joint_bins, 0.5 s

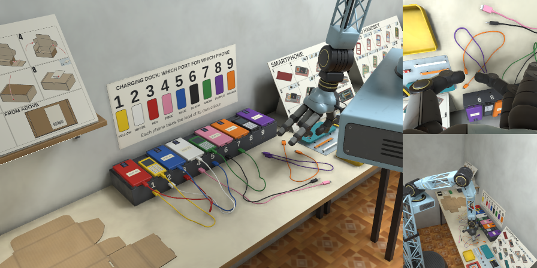R joints 65 62 13 115 -15 2 -106, 425 -402 109, 17 8 -98, 46 87 15, 18, tips 0 -22 158, 30 123 158, 0 20 160, -30 125 157. Torso joints 794. Base. Camera 17 808 822, 52 -71 -48, -83 -55 -8

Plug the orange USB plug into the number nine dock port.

81 140 108 79 142 149 159 31 128 128 128 128 128 128 128 128 128 128 128 128 128 128 128 128
